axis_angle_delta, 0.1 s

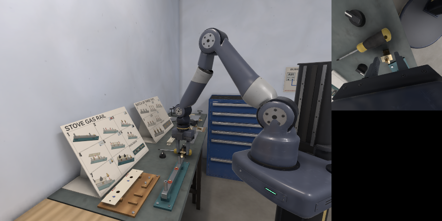R 249 -352 44, 0 0 -100, -61 79 0, 44. Base. Camera 631 390 438, -36 -91 -20, -93 37 -2

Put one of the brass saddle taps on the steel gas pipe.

position: -0.1 0.0 0.1; rotation: -0.90 -0.44 0.08 0.1; gripper: 3.6
base: 0.0 0.0 0.0
